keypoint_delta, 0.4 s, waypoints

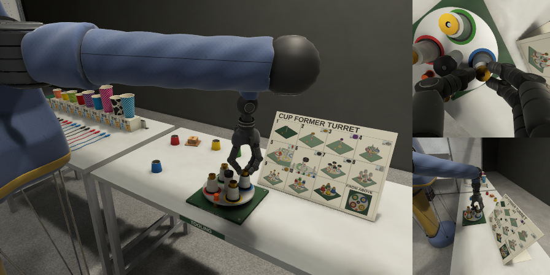R 141 586 1012, 0 100 0, 94 0 34, 18, tips 0 -21 176, 15 20 178, -15 19 178. Base. Camera 710, -1 40 91, 100 2 0

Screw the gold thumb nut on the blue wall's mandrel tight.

R500498499495499492503499507t500496500i500504500m500504500 B500500500
